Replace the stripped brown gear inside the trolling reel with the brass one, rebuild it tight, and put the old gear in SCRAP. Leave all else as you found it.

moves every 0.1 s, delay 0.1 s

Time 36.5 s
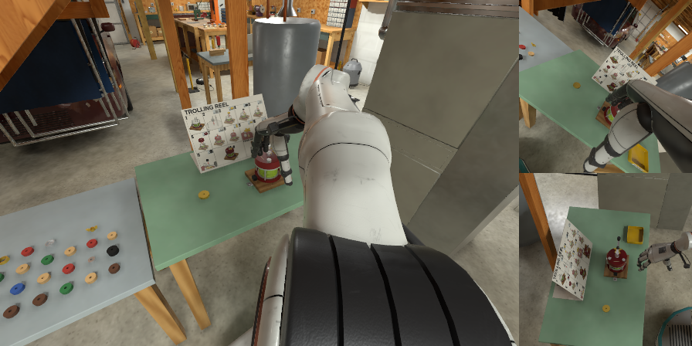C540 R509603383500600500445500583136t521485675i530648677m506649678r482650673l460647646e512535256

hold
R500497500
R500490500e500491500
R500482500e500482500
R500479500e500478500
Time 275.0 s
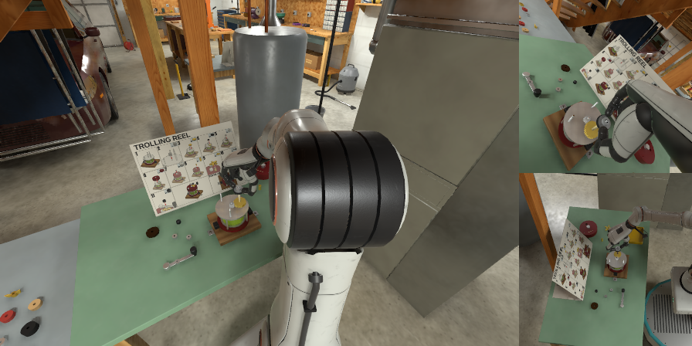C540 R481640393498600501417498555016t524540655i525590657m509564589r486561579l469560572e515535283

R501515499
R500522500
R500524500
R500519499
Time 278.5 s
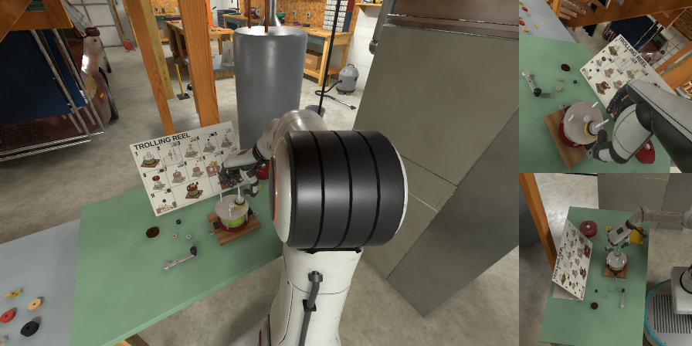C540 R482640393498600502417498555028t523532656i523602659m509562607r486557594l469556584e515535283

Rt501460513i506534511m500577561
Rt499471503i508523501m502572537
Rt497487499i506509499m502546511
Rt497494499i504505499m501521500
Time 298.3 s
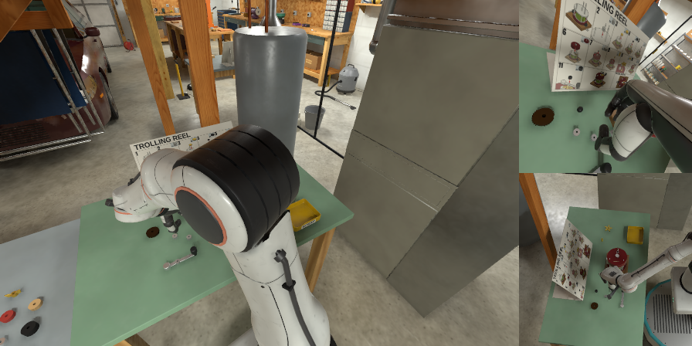C540 R430661374501600504528496596010t524544654i525589656m509562605r486557594l470555585e494538288

R488509496500503500500
R488509496500503501500
R488508495500503501500
R490507496500503500500
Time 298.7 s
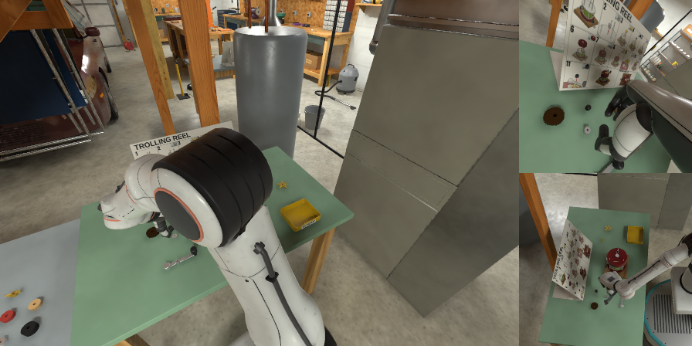C540 R424665373501600504533496594010t524544654i525589656m509562605r486557594l470555585e487541291

R493505497500502500500
hold
hold
hold
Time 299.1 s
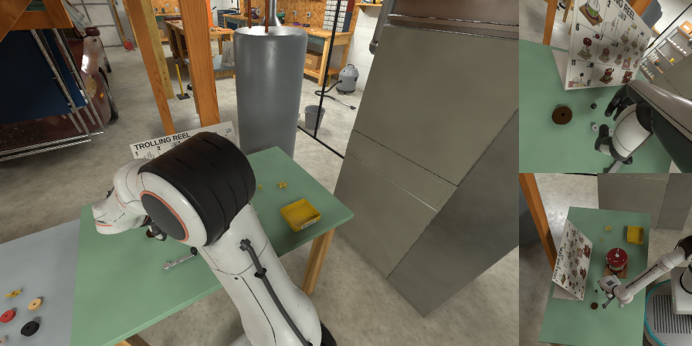C540 R421668371502600504536496593010t524544654i525589656m509562605r486557594l470555585e484542292

hold
hold
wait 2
R502507499
R502516499
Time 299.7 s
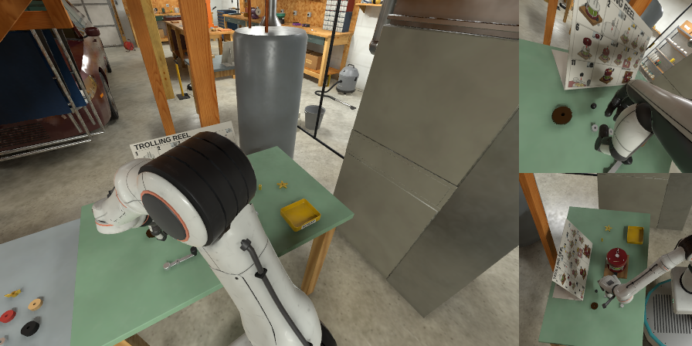C540 R421668372501600504536496593010t524544654i525589656m509562605r486557594l470555585e484542292

R501522499
R500521499
R501516499
R501510500t500502500i500497500
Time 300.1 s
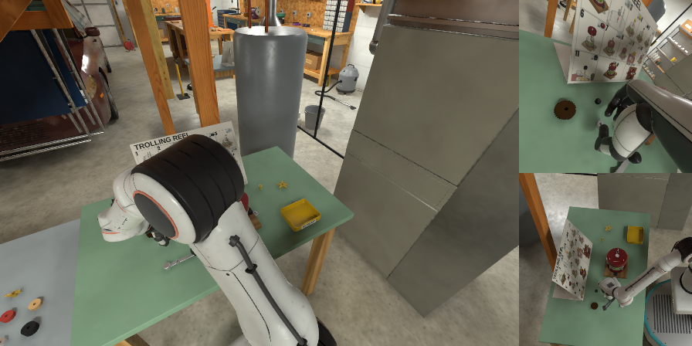C540 R421676371502600504536496593010t524544654i525589656m509562605r486557594l470555585e479545294

R501504500t500505500i500495500
R501501500
Ri501495500
Rt500502500i501495500
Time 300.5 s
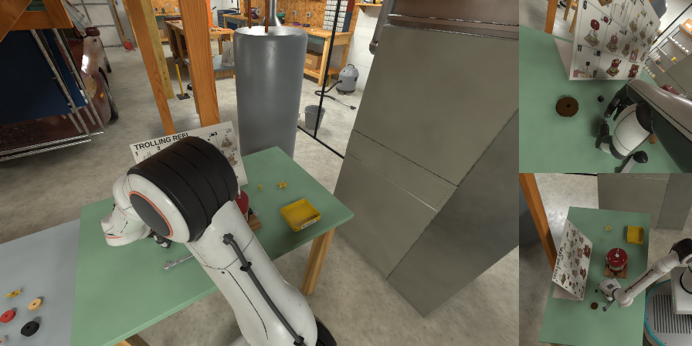C540 R421680371501600504536496593004t524549654i525585657m509562605r486557594l470555585e478546295

Rt500502500i500495500
Rt500498500i500498500
Rt500501499i500497498m500500499r500500499l500500499
Rt501502499i501497498m500500496r500501496l500501497
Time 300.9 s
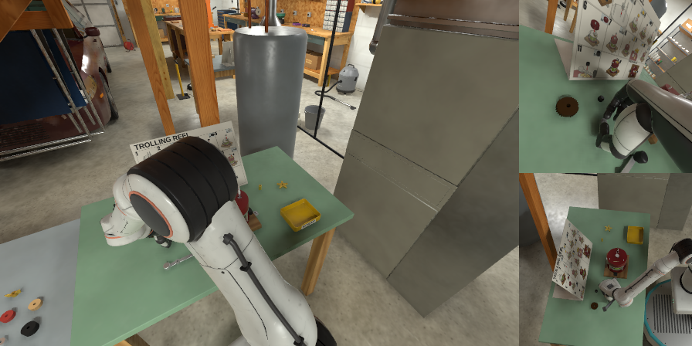C540 R421680371501600504536496593001t524549655i526581657m509562605r486557594l470555585e478546295

Rt501505498i501496498m500499495r500500496l501500496
Ri501495498m500500495r500500496l501501496
Rm500500495r500500496l501501496
R501498500t500504499i500497499m500500496r500500496
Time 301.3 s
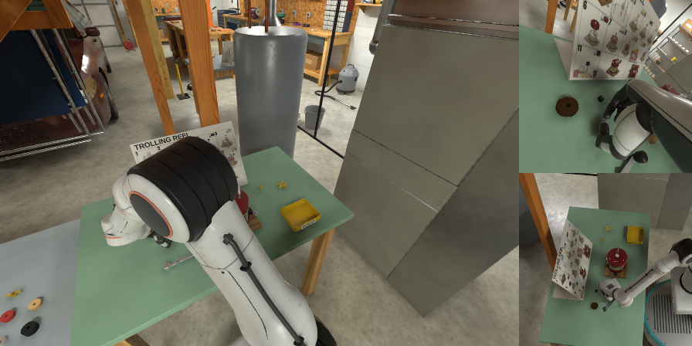C540 R421680371501600504536496593001t525549654i526581657m509562600r486557589l470556581e478546295

Rt500503499m500500496r499501496l500501497
R501497499
R501495499m500501499
R502488500m500500501r500501501l500500501
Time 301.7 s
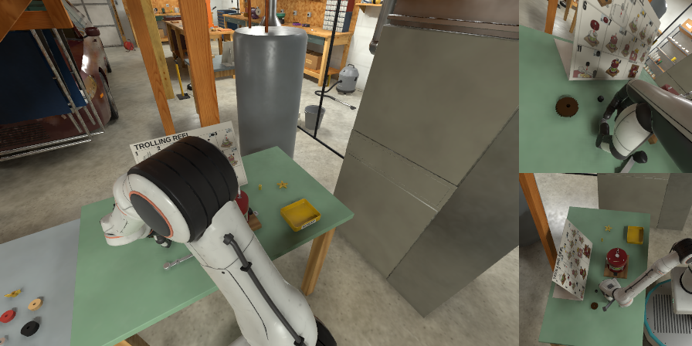C540 R421679371501600504536496593001t524549655i526581657m509562595r486558585l470558577e478546295

R504481502500501500500
R514473507500503500500
R524466512500505500500
R532463516500506501500
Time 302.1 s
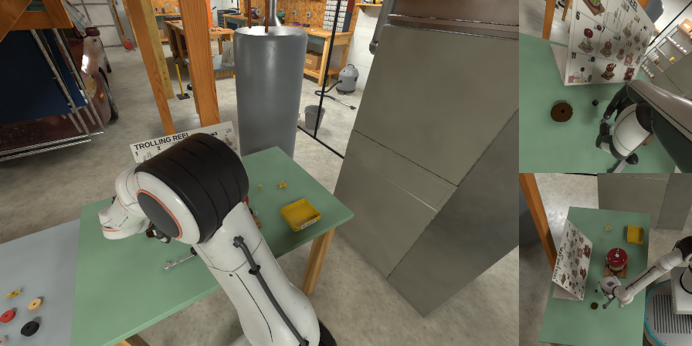C540 R424672372502600504538495593001t524549655i526581657m509562596r486559586l469558577e483543293

R535464517500506500500
R535464518500506499500
R535462519500506499500r500500499
R534463518500507499500t501504499i501496498m500501499l501500499
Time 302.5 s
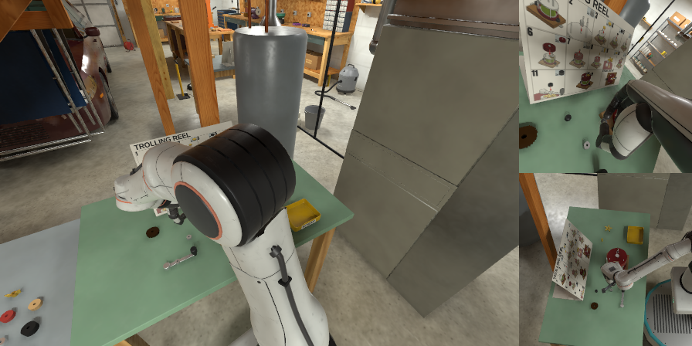C540 R438655380501600504546496589001t524549655i526581657m509562596r486559586l469558577e495538289

R535464518500507499500m500501498r500501498l501500498
R535464518500506499500i501495498m500501497r500501497
R535464519501506499500l500501498
R532473517501506499500t500505498m500500498r499501498
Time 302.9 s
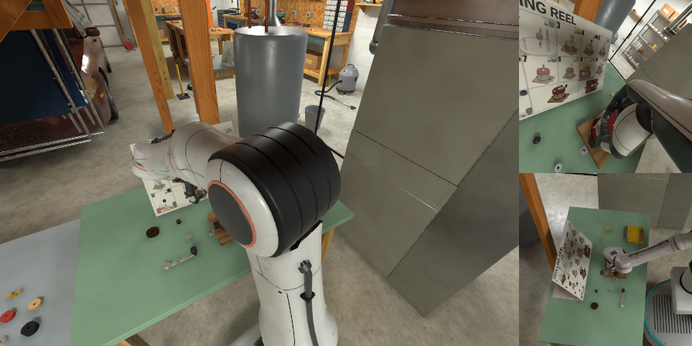C540 R453639388501600503554496584001t525549655i526581657m509563594r486559584l470558576e504536285

R527485515500506499500
R517506509
R507523504t500504498i500496498
R501527500t500505498
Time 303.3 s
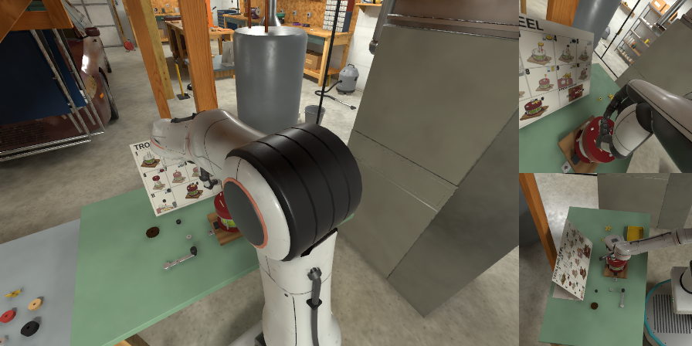C540 R464633395502600503560497580001t524549655i526581657m509563592r485560582l469559575e506535284

R500522499i501496498
R500512499
Rt501504498
Ri501497498m500500501r500500501l501499501
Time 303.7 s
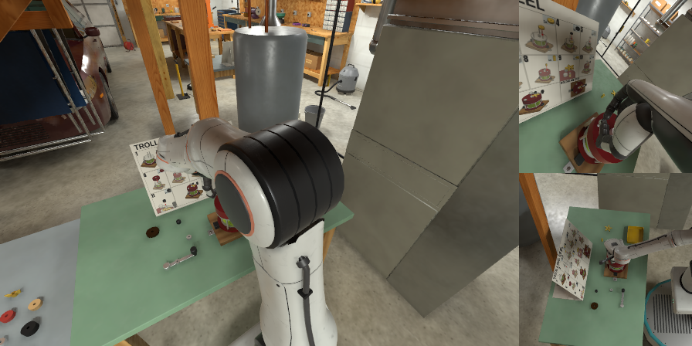C540 R465643395503600503560496580001t524549655i526581657m509563592r485560582l469559575e504536287

Rt500503498m500500503r500499502l501499502
Rr500499502
Ri500497499m500499503r500499502l501499502
hold
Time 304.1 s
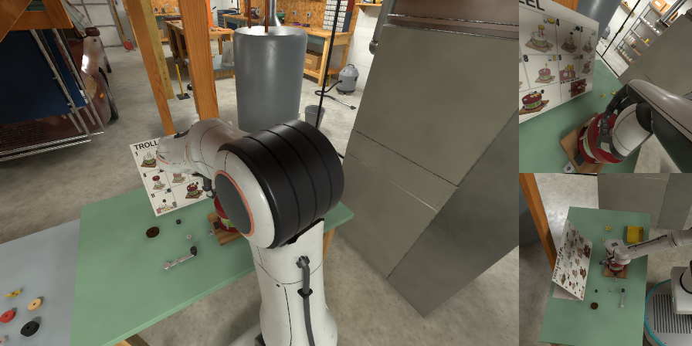C540 R465643395503600504560496580002t524549655i526581657m509563594r486559584l469558576e504536287

hold
hold
R500502499
R500504499
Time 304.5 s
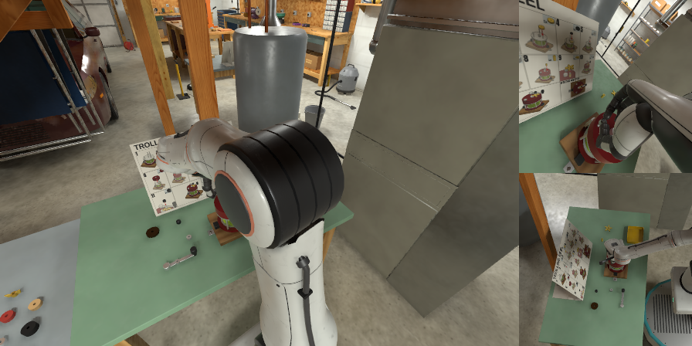C540 R465643395503600504560496580001t524549655i526581657m509562596r486558585l470557577e504536287

R500506500
R500505500
R501504499
R501503499
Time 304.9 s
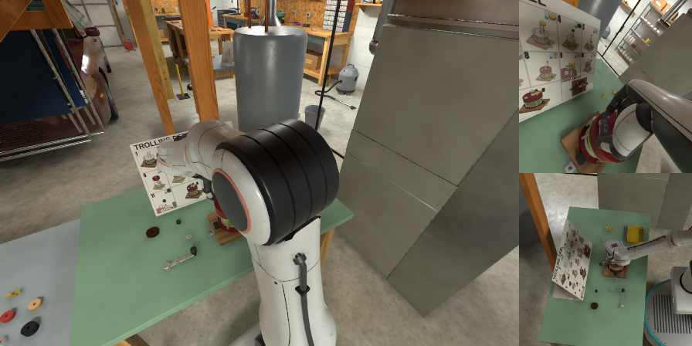C540 R464645395503600503560496580001t524549655i526581657m509562596r486558585l470557577e503536288

R501502500
Rt501503499m500500501r500500501
hold
Ri501496498m500501500r500501500
R500501499500503500500t501505499i501495498m500501499r500501499l500501499
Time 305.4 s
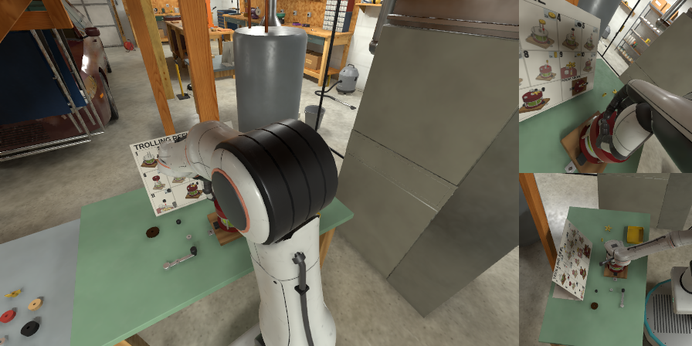C540 R464646395502600504560496580001t524549654i526581657m509562596r486558586l470557578e503536289

R500501499500516500500t501508498i501492496m500501497r500501497l500501498
R500501499500530500500t501509497i501491495m500501496r500501496l500501497
R500501499500541500500m500500496r500501496l501501497
R500501499500548500500t502509496m500501497l500501497
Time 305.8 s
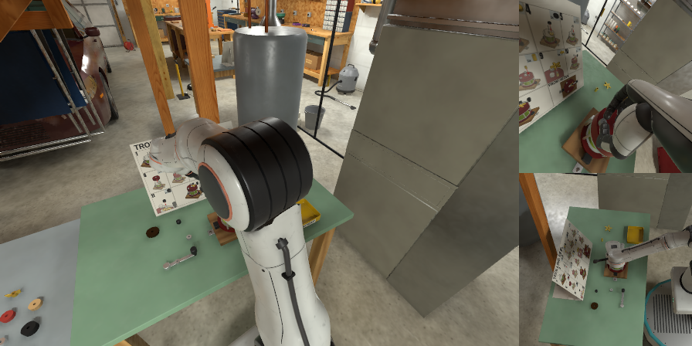C540 R464646395503600504582496557001t524550655i526581658m510563593r486560582l469558575e498538293

R499501499499552501500m500501498r499501498
R499501499499555502500
R500501499499557502500
R500501499500557503500
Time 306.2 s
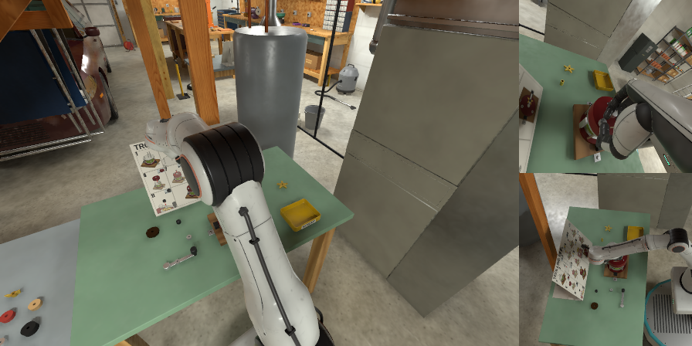C540 R464646394503600502598498480002t524549655i526581657m510564590r485561580l469559573e487549311

R499501500500557503500
R499501500500557502500
R499501501499555502500
R499501501498552501500
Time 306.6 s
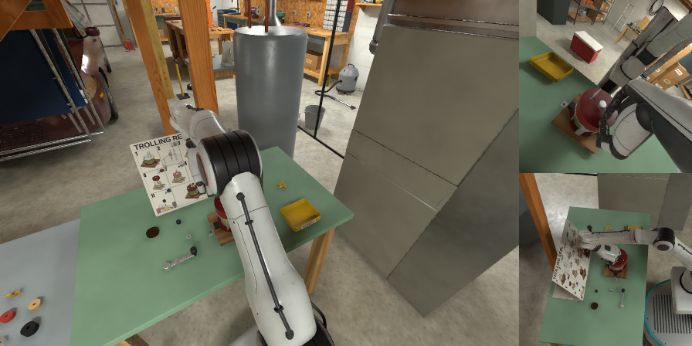C540 R463646394502600502547501412002t524549655i526581657m510564590r485561580l468559573e486560327

R500501501498547501500
R500501501498540502500
R501500500498529502500
R501500500499513502500
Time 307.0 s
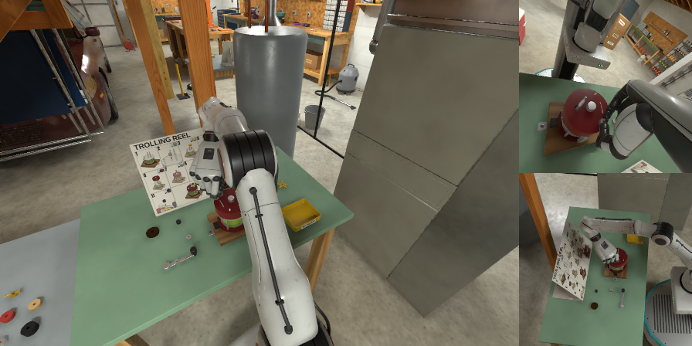C540 R463646395502600498483498401002t524549654i526581657m510564590r485561580l469559573e494562333

hold
hold
Rt501507498i501493497m500500499
R500499499500497500500t500502499i500498499
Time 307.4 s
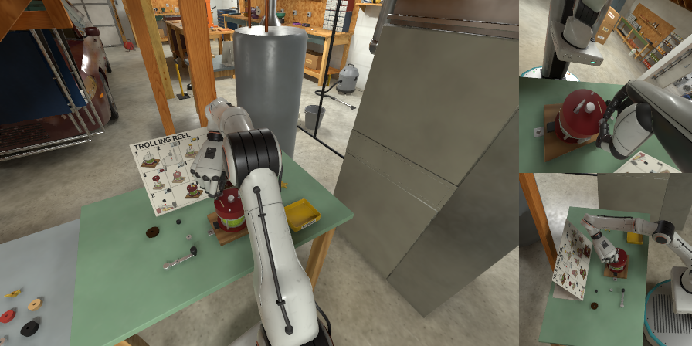C540 R463646395500600497477497403002t524549654i526581657m510564590r485561580l469559573e496562333

R501499498501486500500t500499500i500501500m500500501
R501498498502472500500t500498500m500500501
R501497498502461500500t500497500i500503500
R501498497502453500500t500496500i499506500m500499504r500499502l500499502
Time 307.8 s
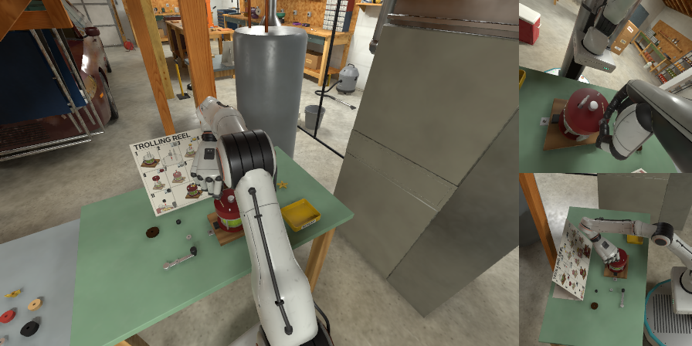C540 R463646394500600499507499400004t524548655i526582657m510564590r485561580l469559573e493562332

R501499497502449499500t500499500m500499508r500498506l500500504
R501498498501446498500m499500508l501498504
R502498499499444497500i500500499m499500508r501496506l502498507
R502499499499444496500m500498506r500499507l501498506
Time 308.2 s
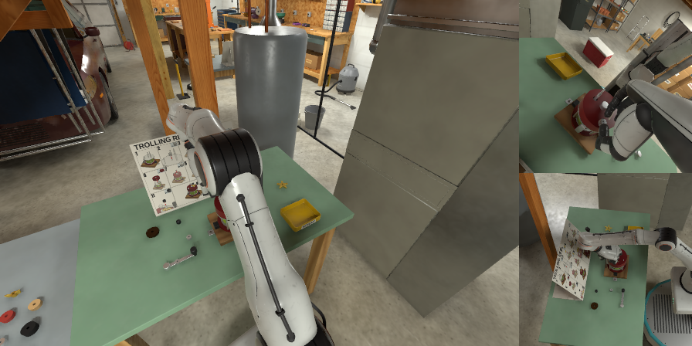C540 R464646394499600501576501435008t524546655i525588657m509563599r485558586l469557577e486558325

R502499499500445496500m500499505r500500506l500501504
R501498499501444496500r500501504l500500503
R503498501501445497500m500500502r500500502
R502498501501448499500l501499501
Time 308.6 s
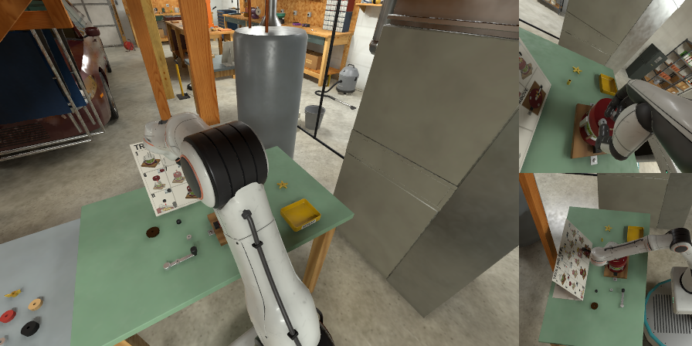C540 R464646394504600501599496515007t524546655i525587656m509562604r486557593l469557583e488547309

R502498500501450500500l501499501
R501498499501452500500
R501498499501454501500
R502499500501455502500
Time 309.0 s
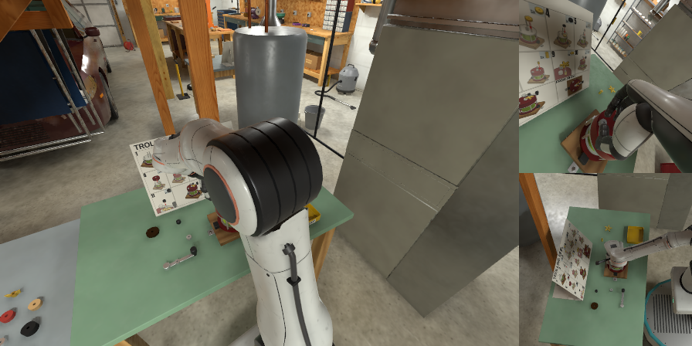C540 R464645395503600502562496579006t524546655i525587656m509561605r486557593l470555585e500537291

R502500500501456502500
R501500500502462502500
R500499500502470502500t500502500i500498500
R501499500501483502500t500505500i500495500
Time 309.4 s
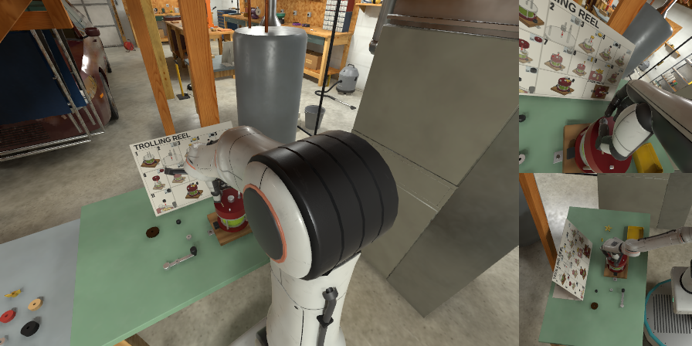C540 R464646395501600504505496600006t524547655i525587656m509561605r486557594l470555585e511534280

hold
R501499501501500501500t500504500i501495500
R500499500t500498500i501495500
Ri500498500
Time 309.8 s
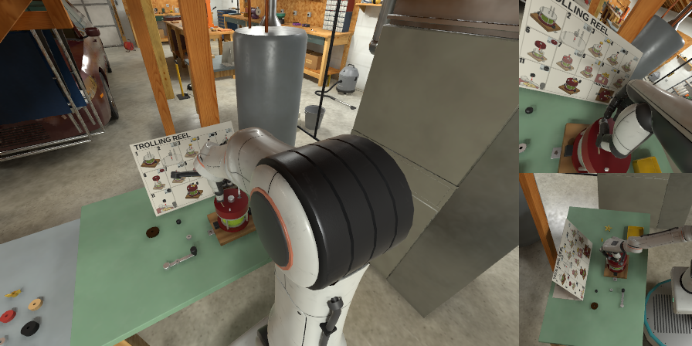C540 R464646395499600504495496600000t524550655i526582657m509561605r486557594l470555585e512534278

R500500500500501500500t500502498i500498498m500500499l500500499
R500501499500511500500t501504498i501497497m500500497r500501497l500501497
R501500498500522500500t501505498i501496498m500500496r500500496l501500496
R500499499500533500500i501495498m500500495r500500496l501501496
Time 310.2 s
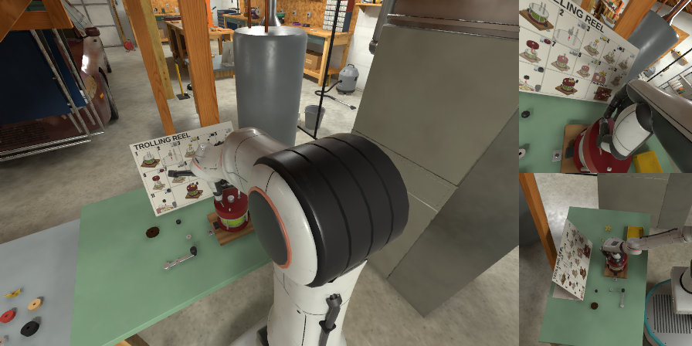C540 R464646395500600504507496600001t524550654i526582656m509561603r486558592l470556582e512534278

R500500499500541500500i501494498m500500495r500500496l501501497
R500500499500544499500t501506498m500500496r500500496l500501497
R499500499500545499500t501507497i501493497m500500496r500501496l500501497
R499500499499546499500t501508497m500500496r500501496l500501497
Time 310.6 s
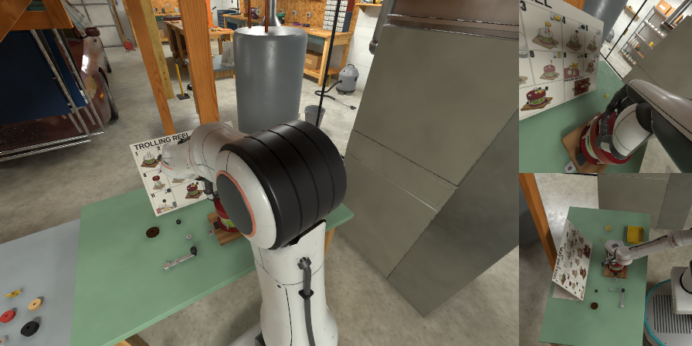C540 R464646395502600505563495577001t524549655i526581657m509562597r486557587l470557578e504536287

R499500499498548500500
R499500499499550500500t501510496i501492496m500501497r500501497l500501497
R499500500499553501500
R500500500499555502500i501491495m500501497r499501497l500501498
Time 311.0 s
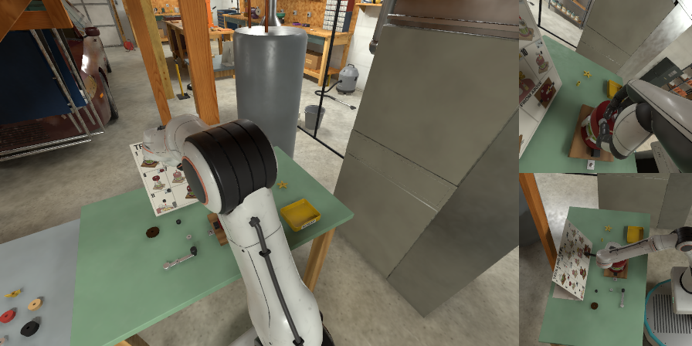C540 R464646394504600503599496513001t524550655i526581657m509562593r486559582l469559574e490544304

R500500499499556503500
R500501499500556503500m500501498r499502498
R499501500500557503500
R499501500500555502500
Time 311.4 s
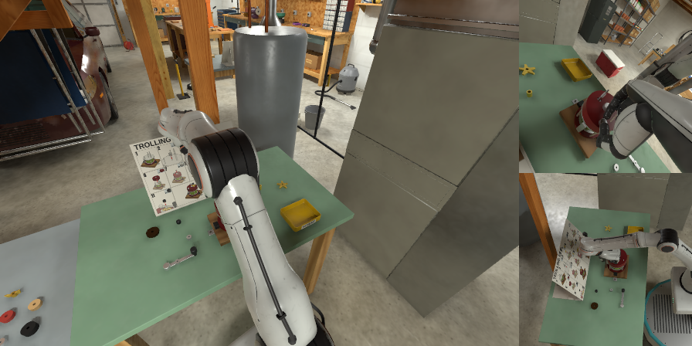C540 R464646394502600502575500433001t524550655i526581657m509563590r485560580l469559573e485556322

R499500500499553502500
R500500501498550501500
R500500501497545502500
R500500501498537502500
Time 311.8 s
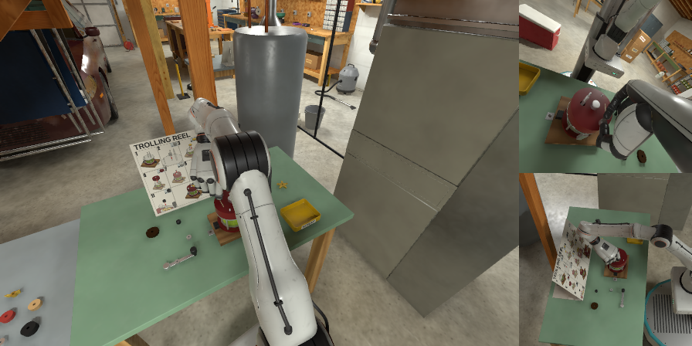C540 R463647394503600499504499400001t524550655i526581657m509564590r485560580l469559573e491563332

R500500500499522502500
R500500499500509502500
hold
hold
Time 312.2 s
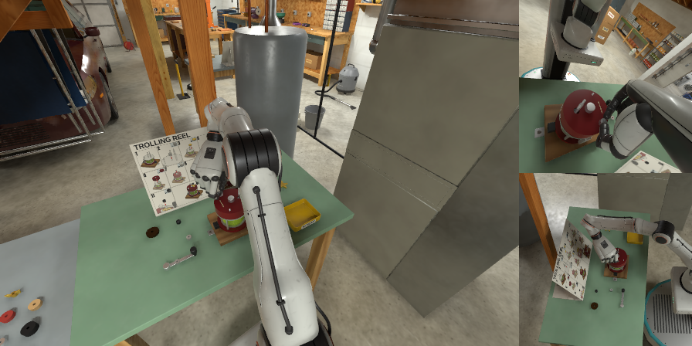C540 R463647395501600497476498403001t524550655i526581657m509564590r485560580l469559573e496562333

R500499499t501509496i501493496l500500499
R500499499500497501500t501504499i501497499l500500499
R500498498501485500500t500499500i500501500l500500501
R501498498502472500500l500500501
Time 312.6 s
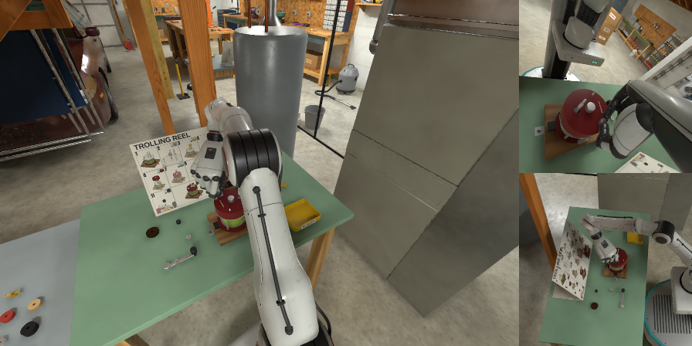C540 R463646395500600498481498402001t524550655i526581657m509564590r485561580l468559572e496562333

R501498497502461500500t500498500i500502500
R501498497502453499500t500496500i499505500m500499503r500499502l501499502
R501498498501449499500t500498500m500499508r501496505l502497506
R501498498500445498500t500499499m500498510r501497509l501498504
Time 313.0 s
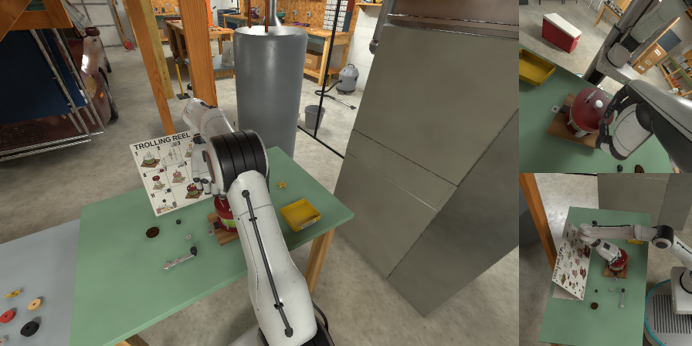C540 R463646394499600501542501409006t524546655i525585657m509563592r485560581l468559574e489561330

R502499499500444497500m500499510r500499506l502497505
R502499499499443496500m499500507r500500503l501498504
R502498500499443496500m499500503r500500503l501498504
R502498500500444497500m500500502r500500503l500500503
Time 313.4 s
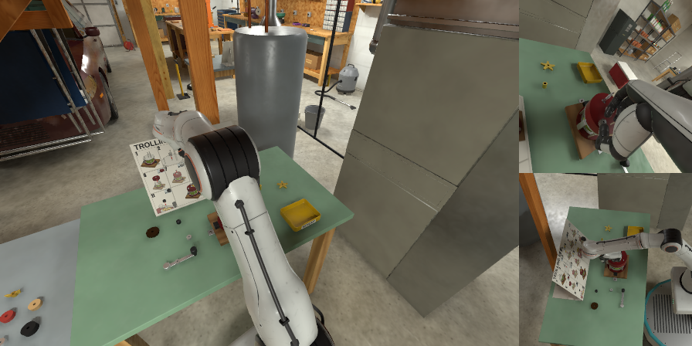C540 R464646394502600500596498473007t524546654i525587657m509561603r486557589l470555581e485553318

R503498500501446498500r500500503
R502498500502448499500m500501502r500500503l500501502
R501498500502449500500
R501498500502453500500
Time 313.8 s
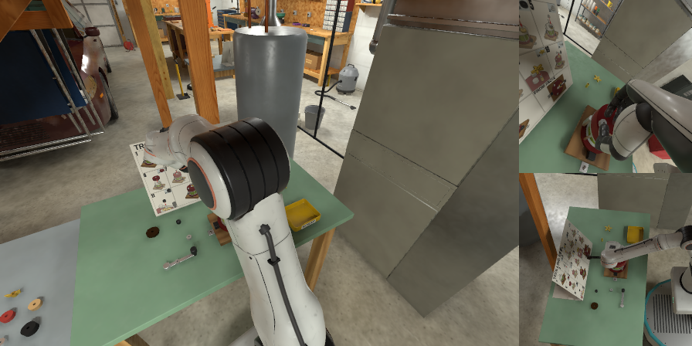C540 R464645395504600502585496552007t524546654i525587657m509562605r486557593l469555584e494541300

R502499500501455500500
R502500500501455501500
R501500500501456502500
R501499500501462502500
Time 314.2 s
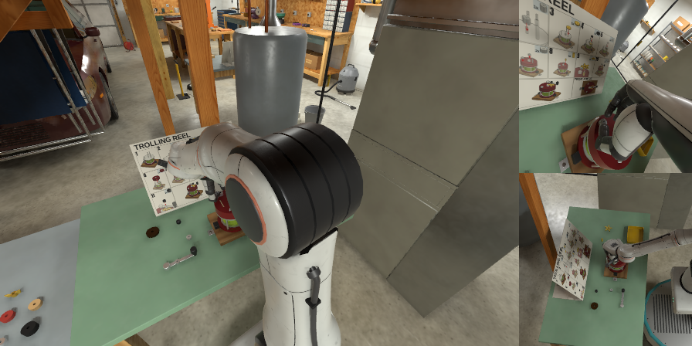C540 R464646395502600503532497595007t524546654i525587657m509562605r486557594l469555584e507535285

R501499500501470502500t500502500i501497499
R501499500502483502500t500505500i501494499
R501499500502494501500
R501499500501499501500t500503500i500495500
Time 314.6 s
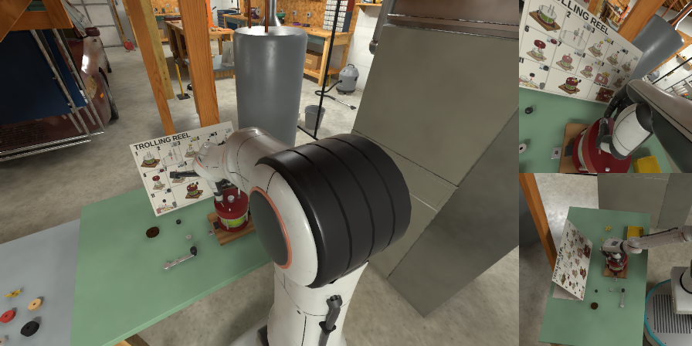C540 R464646395500600504495496600002t524549654i526583656m509562605r486557594l469555584e512534278

Rt500498500i499500500
Rt500501498i500497498m500500499r500500499l501500499
R501500500500502500500t500504498i501494497m500499495r500500496l501501496
R501500499500511500500t501508497i502491496r500500496
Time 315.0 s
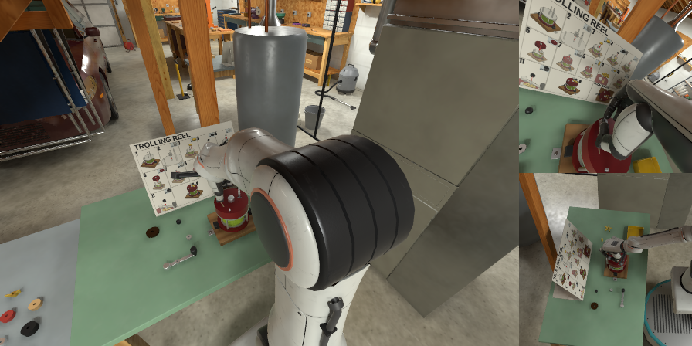C540 R464646395499600505495495600001t524550654i526582656m509562605r486557593l470555584e512534278

R500499499500522500500m500500495r500500496l501501496
R500500499500533500500m500500495r500500496l501501497
R500500499500541500500r500500496l501501497
R500500499500544499500m500500496r500501496l500501497
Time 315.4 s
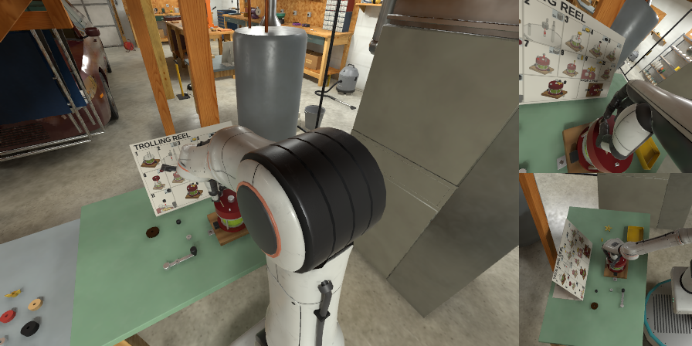C540 R464646395500600505534496594001t524550654i526582657m509561597r486557587l470557578e509535281

R500500499499545499500m500500496r500501496l500501497
R499500499499546500500
R499500499499549500500m500501496r499501496l500501497
R499500499499551500500
